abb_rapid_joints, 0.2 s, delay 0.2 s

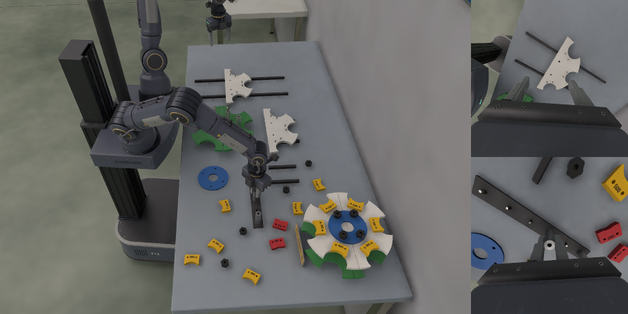R joints 12 50 -2 81 -25 47 -44, 543 -310 875, 0 0 -100, 74 -67 0, 19. L joints 22 0 -6 105 -19 66 -79, 329 425 1092, 0 0 -100, 84 55 0, 81. Torso joints 574. Base. Camera 550 -1182 2036, -6 67 -74, 100 8 -1
T_ROB_R: MoveAbsJ [11.7,49.8,-2.0,81.2,-25.0,46.9,-43.7], vmax, fine, tool0;
T_ROB_R: g_MoveTo 19.3;
T_ROB_L: MoveAbsJ [22.1,0.5,-6.2,104.7,-19.4,66.2,-78.6], vmax, fine, tool0;
T_ROB_L: g_MoveTo 81.2;
Set_torso [573.5];
Set_base [0.0,0.0,0.0];

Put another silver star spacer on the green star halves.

T_ROB_R: MoveAbsJ [8.8,43.8,-1.0,84.7,-25.1,50.6,-44.1], vmax, fine, tool0;
T_ROB_R: g_MoveTo 8.4;
T_ROB_L: MoveAbsJ [22.1,0.4,-6.2,104.7,-19.4,66.2,-78.6], vmax, fine, tool0;
